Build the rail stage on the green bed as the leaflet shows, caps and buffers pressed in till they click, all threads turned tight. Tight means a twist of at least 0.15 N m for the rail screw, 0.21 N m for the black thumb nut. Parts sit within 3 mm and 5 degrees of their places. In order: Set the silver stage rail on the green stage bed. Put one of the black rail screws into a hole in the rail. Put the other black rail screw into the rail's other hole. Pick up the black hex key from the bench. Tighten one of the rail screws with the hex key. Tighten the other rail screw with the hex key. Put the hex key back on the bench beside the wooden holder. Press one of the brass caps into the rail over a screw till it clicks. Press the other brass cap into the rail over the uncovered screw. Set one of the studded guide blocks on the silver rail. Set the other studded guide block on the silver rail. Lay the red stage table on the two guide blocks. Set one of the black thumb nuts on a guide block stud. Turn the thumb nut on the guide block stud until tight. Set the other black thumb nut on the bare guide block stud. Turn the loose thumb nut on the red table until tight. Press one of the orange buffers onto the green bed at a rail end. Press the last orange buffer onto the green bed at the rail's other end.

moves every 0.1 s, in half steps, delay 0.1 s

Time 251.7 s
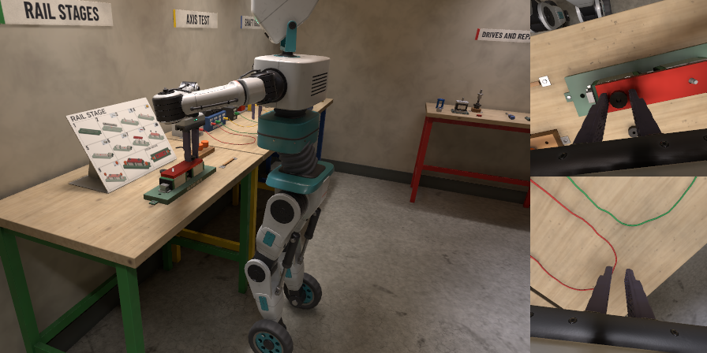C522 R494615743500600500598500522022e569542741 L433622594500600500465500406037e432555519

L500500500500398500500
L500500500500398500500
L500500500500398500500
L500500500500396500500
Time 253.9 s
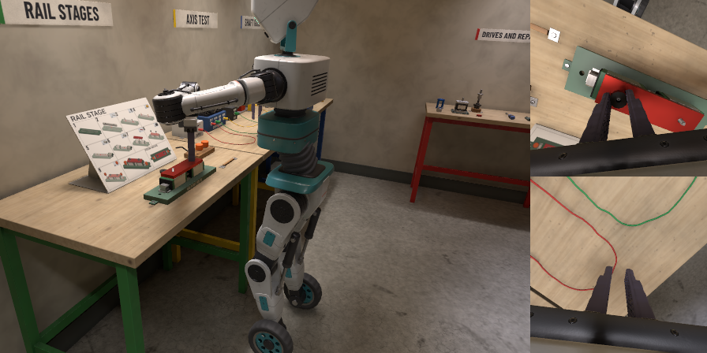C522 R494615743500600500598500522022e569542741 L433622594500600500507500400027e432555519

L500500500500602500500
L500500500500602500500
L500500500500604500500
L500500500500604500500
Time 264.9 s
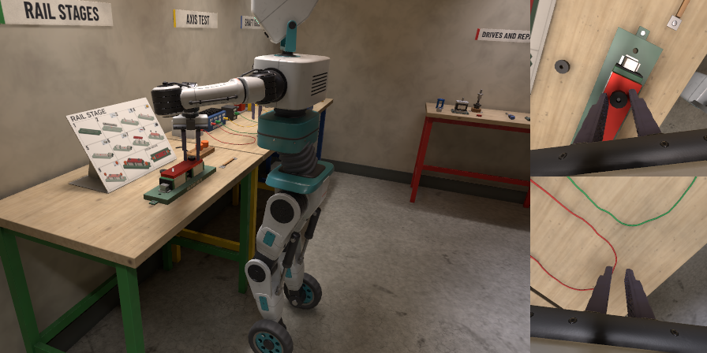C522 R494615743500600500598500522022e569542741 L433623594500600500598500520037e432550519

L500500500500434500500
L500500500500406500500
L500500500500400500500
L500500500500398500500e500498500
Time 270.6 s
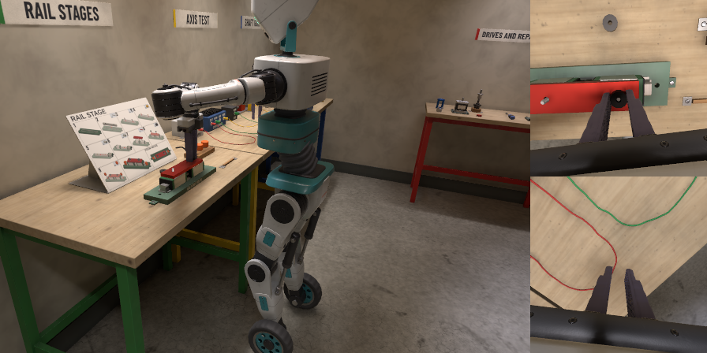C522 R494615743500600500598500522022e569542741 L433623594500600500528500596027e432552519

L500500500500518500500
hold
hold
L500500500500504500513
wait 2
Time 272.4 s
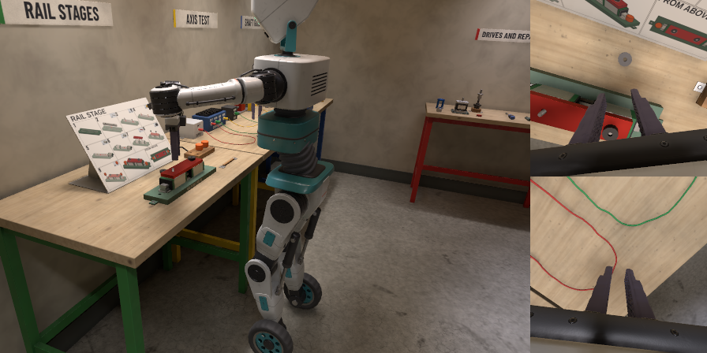C522 R494615743500600500598500522022e569542741 L414624599501600500485500599044e429552525

L438540518501446502500
L456538514501476502500
L477532508e495506515
L493522503
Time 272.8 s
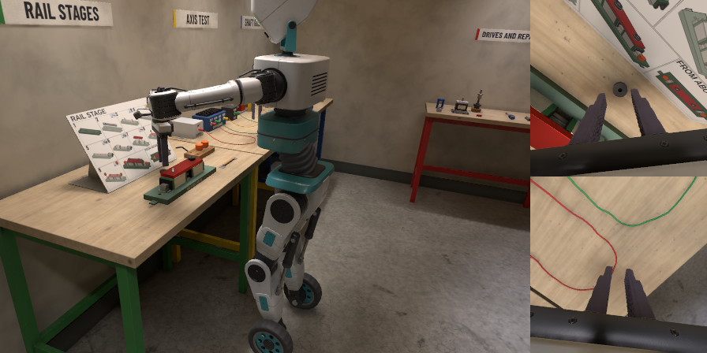C522 R494615743500600500598500522022e569542741 L402633603501600500453500588044e426556532

L498510501
hold
hold
hold
L500514500
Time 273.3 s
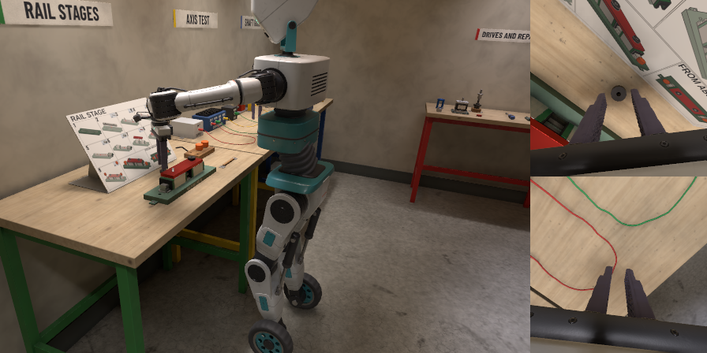C522 R494615743500600500598500522022e569542741 L402635603500600500453500588044e426556533

L500528500
L500532500
L501530502
L503518501
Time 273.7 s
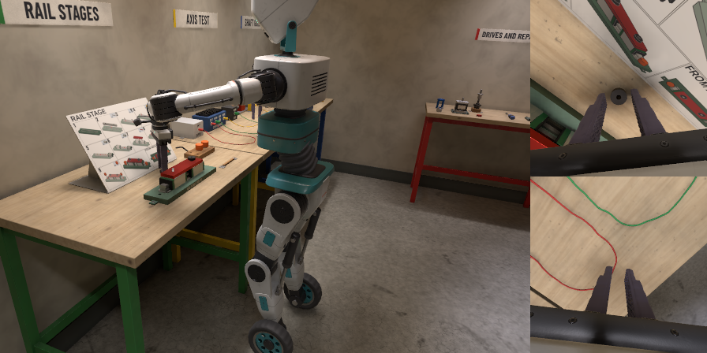C522 R494615743500600500598500522022e569542741 L402640603500600500453500588044e426558533

hold
hold
hold
L500500500500500500460
L500500500500500500460
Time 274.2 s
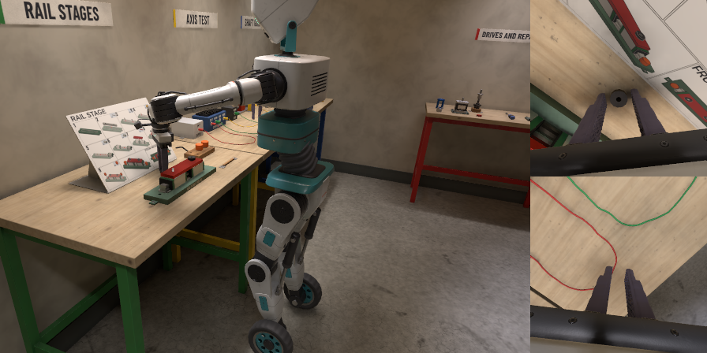C522 R494615743500600500598500522022e569542741 L402642603500600500453500588044e427559534

L500500500500500500460
L500500500500500500460
L500500500498500501490
L500500500500500500490
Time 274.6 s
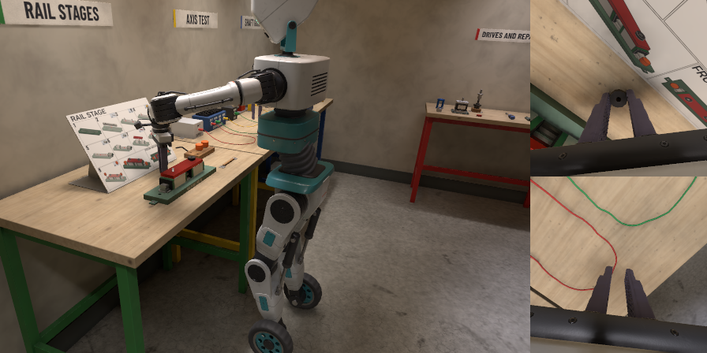C522 R494615743500600500598500522022e569542741 L402642603500600500453500588029e427559534

L501488497500500500490
L503466492
L505456487500490500500
L507462482500474500500
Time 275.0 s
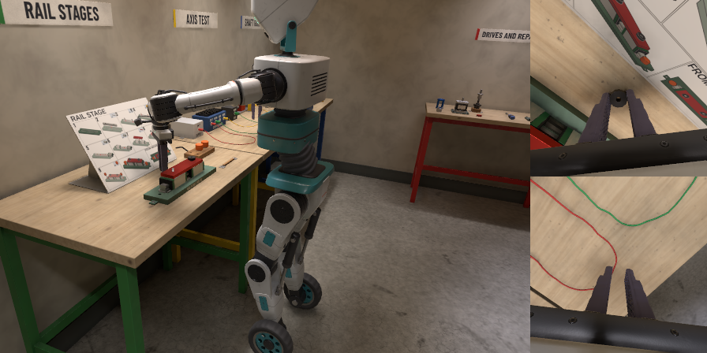C522 R494615743500600500598500522022e569542741 L403637602500600500452500588029e427558533

L511474480500452500500
L511480480499430498500
L511482480499416498500e507490480
L510482478500412500500e508486477
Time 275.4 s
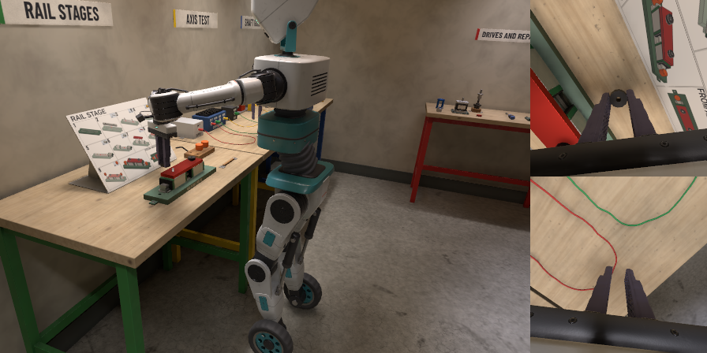C522 R494615743500600500598500522022e569542741 L405631598500600500420500560029e428556527

L510480478500412500500
L512478477499412498500
L513478475499412498500
L514474472500412500500
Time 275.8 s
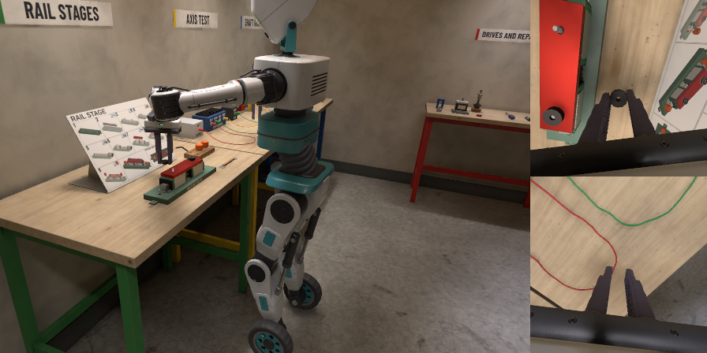C522 R494615743500600500598500522022e569542741 L407627593500600500400500497029e430554522

L514474472500412500500
L514474470500412500500
L514474470499412498500e515486474
L514474472499412498500e515482474
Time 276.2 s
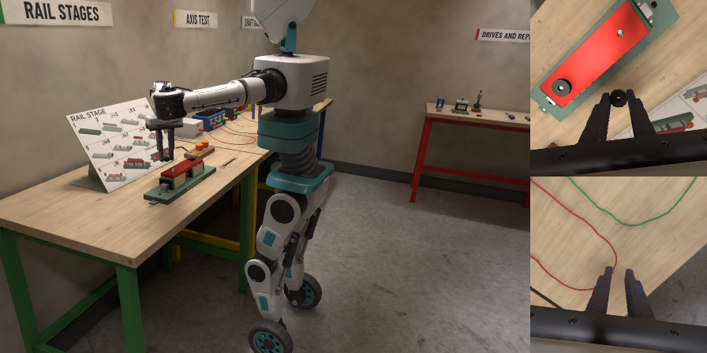C522 R494615743500600500598500522022e569542741 L410621586499600500424500435029e434553516

L514474472500412500500
L514474472500412500500
L514474472500412500500
L514474472499412498500
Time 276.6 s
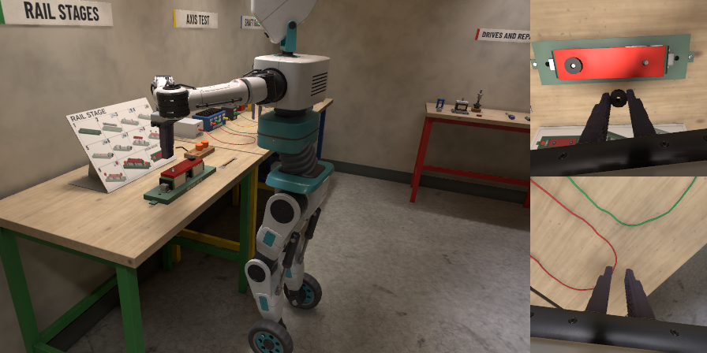C522 R494615743500600500598500522022e569542741 L413615580500600500481500402029e438550510

L514474472499412498500
L514476472500412500500
L512476473500412500500
L511478476500412500500
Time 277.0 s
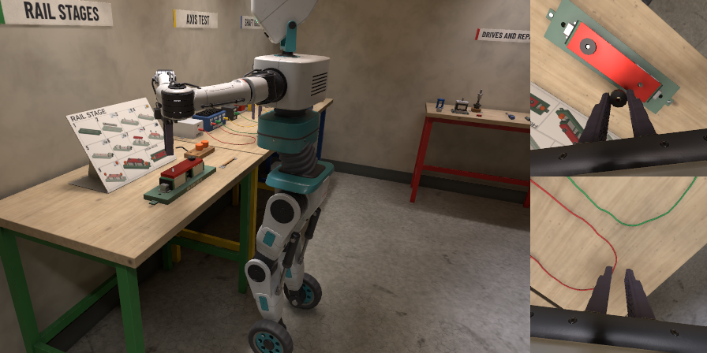C522 R494615743500600500598500522022e569542741 L417610574500600500547500412029e442548504

L510480478500412500500
L510482478500412500500
L511484480500412500500
L510486483500412500500
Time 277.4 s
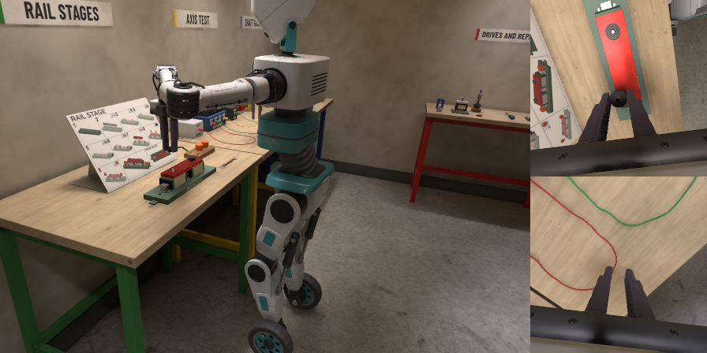C522 R494615743500600500598500522022e569542741 L419605569500600500592500461029e446546500

L509490481499432498500
L510494478499468498500
L509502481
L505512491
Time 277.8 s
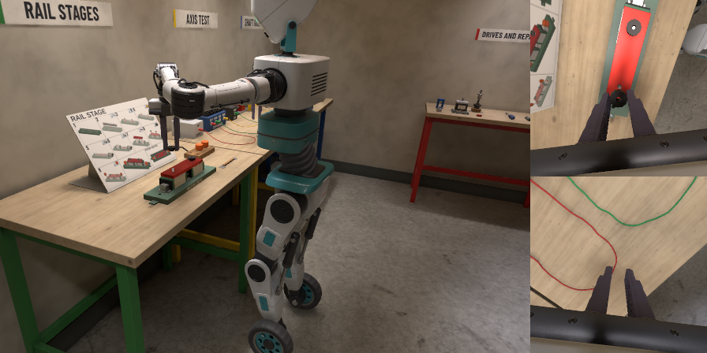C522 R494615743500600500598500522022e569542741 L421603564500600500600500499029e450545497

L501514497
hold
hold
L500500500
hold
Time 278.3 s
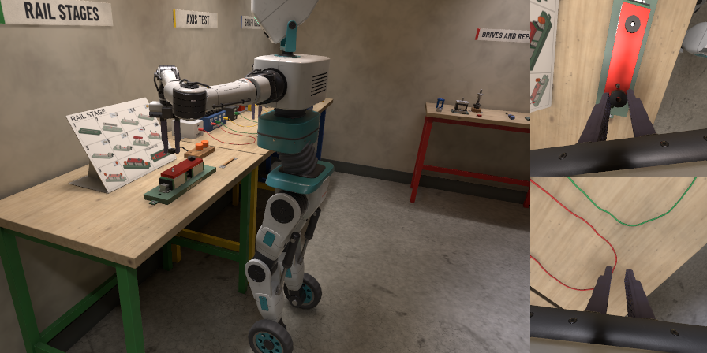C522 R494615743500600500598500522022e569542741 L421606564500600499600500499029e451545496

L500512500
L500534500
L500552500
L500556500501500502500
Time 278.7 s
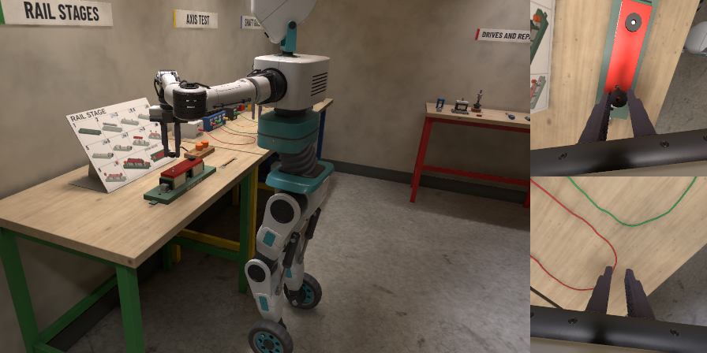C522 R494615743500600500598500522022e569542741 L421609564501600499600499499029e452546496

L500548500
L500534500
L498520501
hold
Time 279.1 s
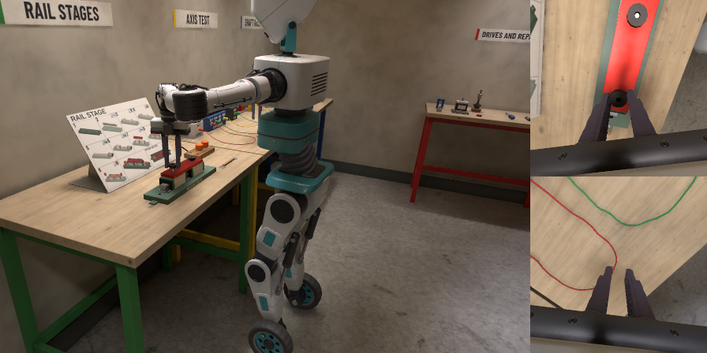C522 R494615743500600500598500522022e569542741 L421620564500600500600500499029e452547495

hold
hold
L500504500
L500508500500506500500
L500506500500544500500
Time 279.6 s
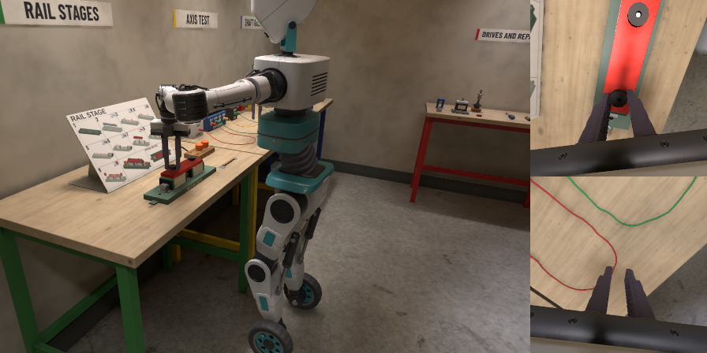C522 R494615743500600500598500522022e569542741 L421621564500600500600500498029e452548495

L500502500500584500500e497492499
L500502500500602500500
L500502500500606500500
L500502500500606500500
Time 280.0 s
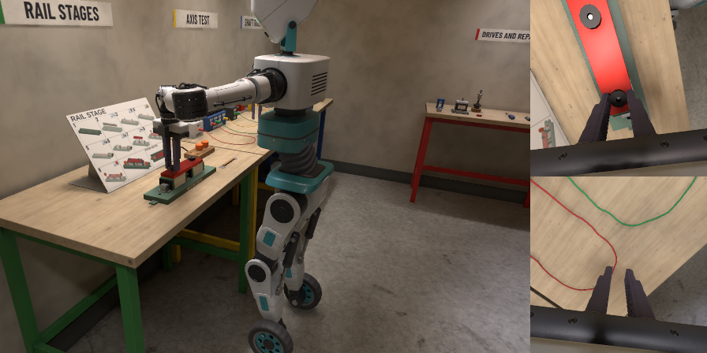C522 R494615743500600500598500522022e569542741 L421621564500600500580500440029e452547495

L502502499500606500500
L502502499500606500500
L502502499499606498500
L502502499499606498500
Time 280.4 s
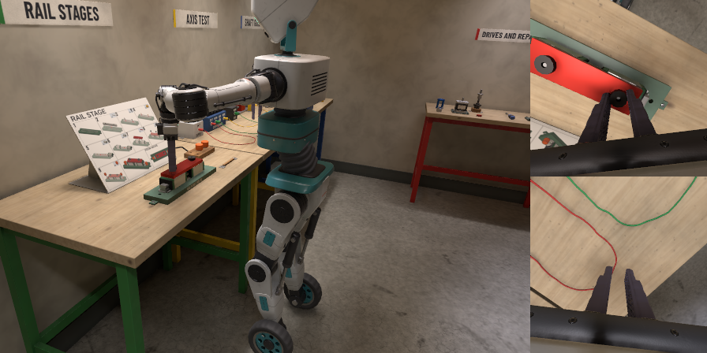C522 R494615743500600500598500522022e569542741 L421622564499600500512500401029e452547495

L502502499500604500500
L501502497500604500500
L501502497499606498500
L501502497499606498500
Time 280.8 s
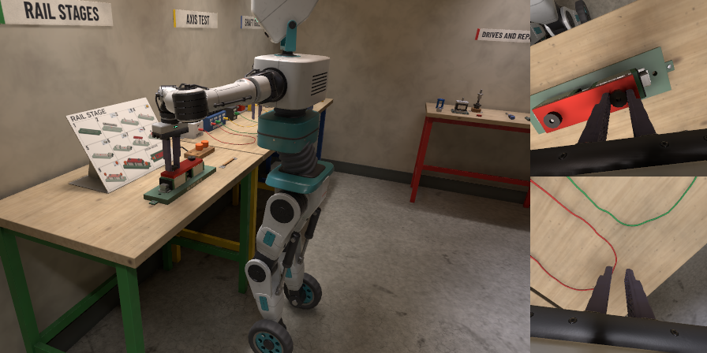C522 R494615743500600500598500522022e569542741 L421622564500600500437500422029e452547495

L501502497500606500500
L501502497500606500500
L501502497500604500500
L500502496498604501500
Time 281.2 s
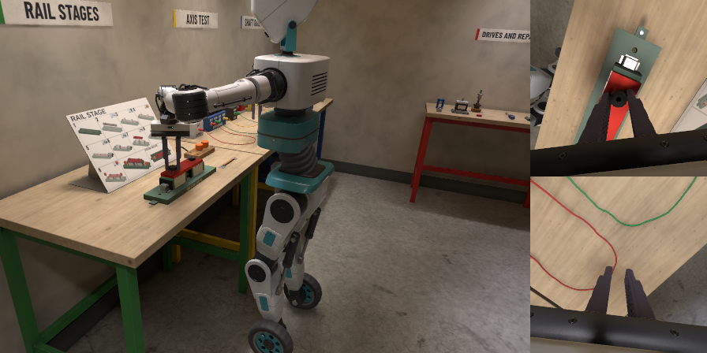C522 R494615743500600500598500522022e569542741 L421622564500600501400500492029e452548495

L500502496498606501500e497494499
L498502496500606500500
L498502496500606500500
L498502496498604501500
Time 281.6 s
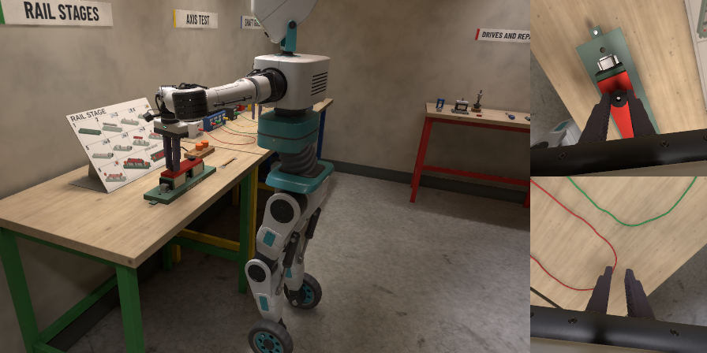C522 R494615743500600500598500522022e569542741 L422622564500600501425500567029e452547495

L498502496498604501500
L498502496500606500500
L499502498500606500500
L499502498500604500500
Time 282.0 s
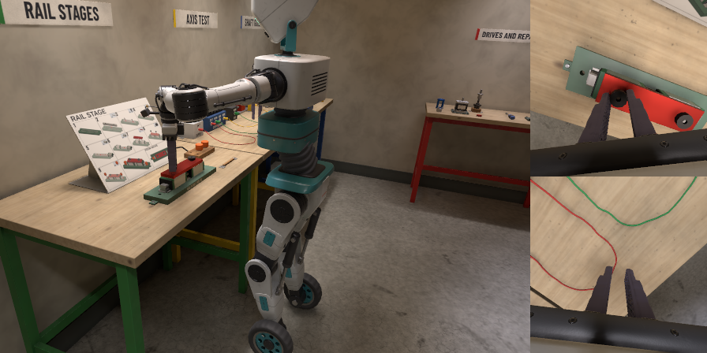C522 R494615743500600500598500522022e569542741 L422622564500600500496500600029e452547495

L497502499500606500500
L497502499501606502500
L497502499501598502500
L497502499500560500500
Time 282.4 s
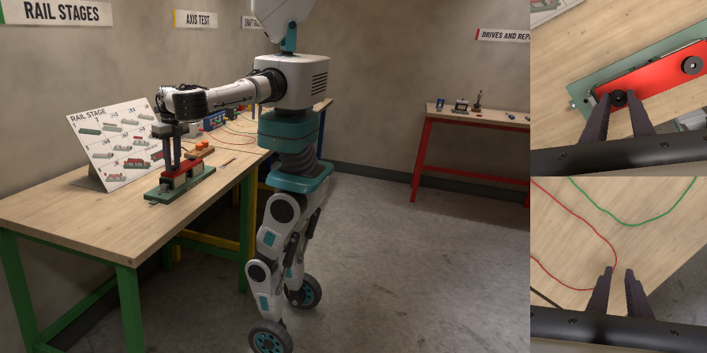C522 R494615743500600500598500522022e569542741 L422622564500600500569500573029e452547495

L498502501500520500500
hold
L500502500500500500500
L500502500500500500510
L500502500500500500508
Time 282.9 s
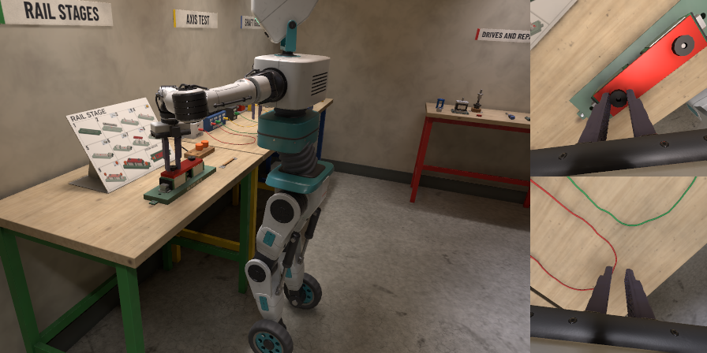C522 R494615743500600500598500522022e569542741 L422622564500600500581500559029e452547495

hold
hold
L498500501500492500500
L498500501500456500500
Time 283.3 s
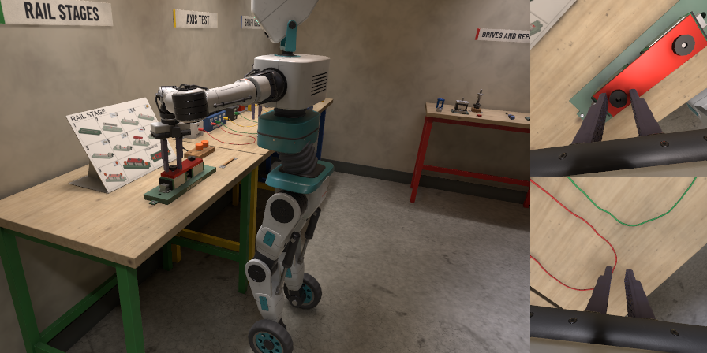C522 R494615743500600500598500522022e569542741 L422622564500600500581500559037e452548495

L500500500500416500500
L500500500500400500500e499494498
L500498500500398500500
L498498501500396500500
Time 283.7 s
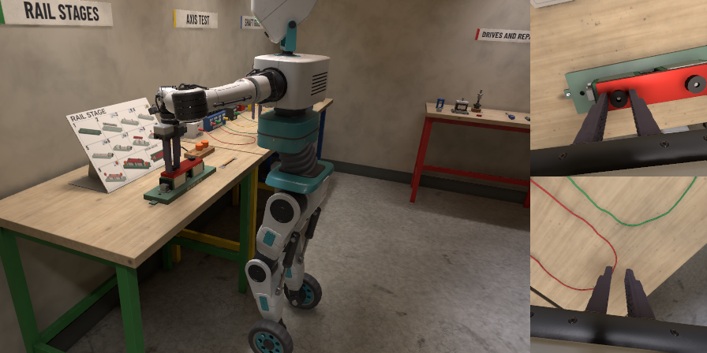C522 R494615743500600500598500522022e569542741 L421622564500600500532500595037e452547495

L500502500500396500500
L500500500500398500500
L500500500500398500500
L500500500500398500500
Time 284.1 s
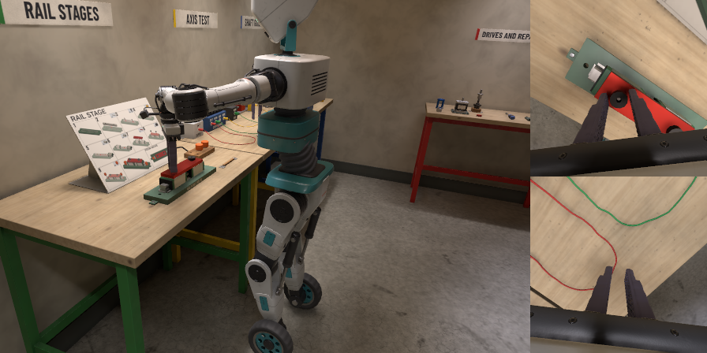C522 R494615743500600500598500522022e569542741 L421622564500600500455500589037e452547495

L500500500500398500500
L500500500500398500500
L500500500500398500500
L500500500500396500500
